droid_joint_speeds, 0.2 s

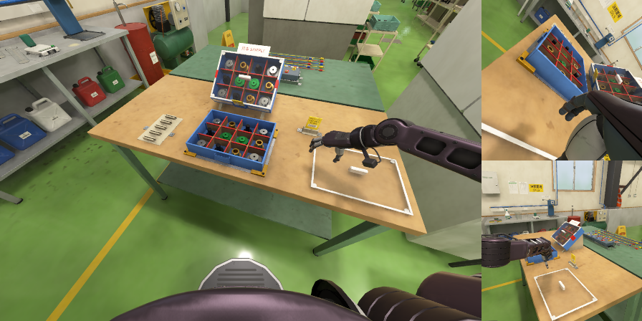R joints 104 75 -118 101 111 -36 -44, 491 -293 95, 17 -4 -99, 57 82 6, 71, tips 12 -3 104, 20 81 105, 5 81 105, -8 34 55, -18 33 50. Torso joints 633. Base. Head 0 52. Camera 126 -3 527, 62 0 -79, 0 -100 0

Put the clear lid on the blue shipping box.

[-0.35, 0.20, 0.32, -0.68, 0.82, -0.56, -1.56, 0.12, 0.000, 0.000, 0.000, 0.000, 0.000, 0.000, 0.000, 0.000, 0.000, 0.000, 0.000, 0.000, 0.000, 0.000, 0.000, 0.000, 0.000, 0.000, 0.00, 0.00, 0.00]
